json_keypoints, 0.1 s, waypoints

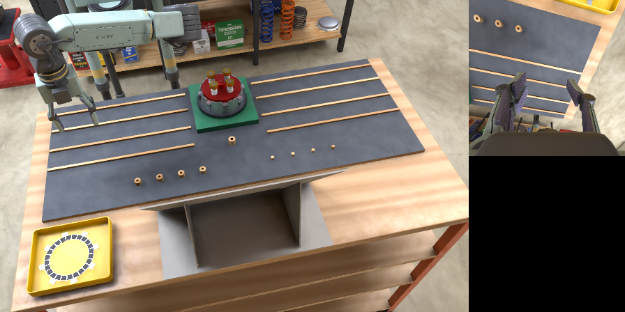R 646 -100 202, 1 0 -100, 22 -98 1, 70. Base. Camera 1394 173 926, -60 10 -79, 19 98 -3
{"arm": {"points": [645.0, -99.7, 322.1, 636.6, -56.3, 201.8, 656.1, -144.2, 202.4]}, "base": [0.0, 0.0, 0.000]}

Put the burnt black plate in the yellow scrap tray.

{"arm": {"points": [635.4, -97.4, 342.0, 625.4, -53.4, 222.1, 645.0, -141.3, 222.0]}, "base": [0.1, -0.2, 0.000]}
